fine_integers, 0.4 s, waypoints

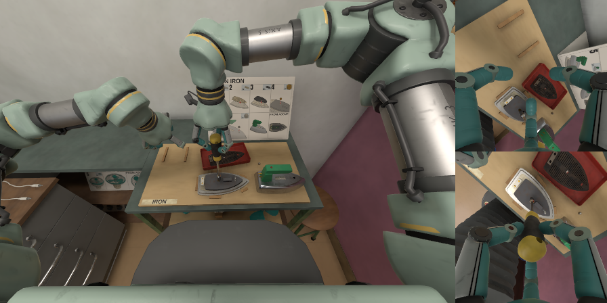R 417 35 239, 0 -1 -100, 30 -96 1, 25, tips 0 -20 144, 18 10 144, -17 10 144. L 487 199 196, 48 -3 -88, 88 3 48, 57, tips 0 37 139, 32 -18 138, -32 -18 138. Base. Camera 105 2 560, 67 0 -75, 0 -100 0
41663,3519,23900,30976,4695,-51,2467,0,-2002,14417,1832,1045,14377,-1703,1026,14427,48698,19889,19577,19086,19471,4639,5744,0,3674,13869,3167,-1830,13828,-3199,-1828,13825,0,0,0

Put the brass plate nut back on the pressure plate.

41865,3308,23961,25167,18633,-34,960,-200,-202,13517,-1768,-355,11677,2090,-471,11475,48703,19879,19576,19087,19474,4642,5754,0,3673,13867,3167,-1792,13886,-3214,-1825,13817,6,-18,3
